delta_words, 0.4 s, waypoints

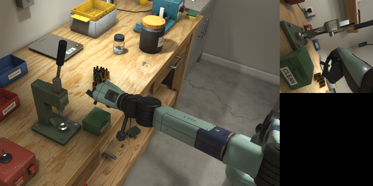R -97 639 724, -33 63 70, -85 -52 6, 0, tips 18 35 106, 19 55 108, 6 44 63, -10 43 56, -22 42 51. Camera 732, 6 64 77, 100 -9 0

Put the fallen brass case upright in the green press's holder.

R left 54 down 4 near 79 tipaway 31 ccw 20 tipright 11t500506497i501495497m500500500r500500500l500500500
